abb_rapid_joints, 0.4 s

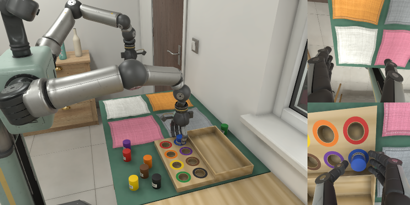R joints 103 7 -126 62 -64 27 57, 655 -104 51, 0 0 -100, 0 100 0, 53, tips 0 -36 145, 23 31 147, 0 35 147, -23 31 146. L joints -36 136 36 102 -71 32 -134, 520 356 227, 0 0 -100, 0 -100 0, 126, tips 0 76 145, 23 -74 147, 0 -74 147, -23 -74 147. Torso joints 677. Base. Camera 298 -966 721, 23 86 -46, 96 -27 -2
T_ROB_R: MoveAbsJ [102.6,7.0,-126.1,61.8,-64.3,26.8,56.9], vmax, fine, tool0;
T_ROB_R: g_MoveTo 53.3;
T_ROB_R: Set_thumb [0.0,-35.7,144.9];
T_ROB_R: Set_index [23.0,31.2,146.7];
T_ROB_R: Set_middle [0.0,35.3,146.5];
T_ROB_R: Set_ring [-23.0,31.2,146.2];
T_ROB_L: MoveAbsJ [-36.4,136.0,35.7,102.2,-70.9,32.2,-134.1], vmax, fine, tool0;
T_ROB_L: g_MoveTo 126.1;
T_ROB_L: Set_thumb [0.0,75.7,144.9];
T_ROB_L: Set_index [23.0,-74.1,146.5];
T_ROB_L: Set_middle [0.0,-74.1,146.5];
T_ROB_L: Set_ring [-23.0,-74.1,146.5];
Set_torso [677.1];
Set_base [0.0,0.0,0.0];

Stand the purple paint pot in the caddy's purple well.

T_ROB_R: MoveAbsJ [103.0,7.0,-126.0,61.8,-64.6,27.1,56.8], vmax, fine, tool0;
T_ROB_R: g_MoveTo 47.5;
T_ROB_R: Set_thumb [0.0,-34.1,144.9];
T_ROB_R: Set_index [23.0,32.2,145.9];
T_ROB_R: Set_middle [0.0,31.3,146.5];
T_ROB_R: Set_ring [-23.0,31.6,146.2];
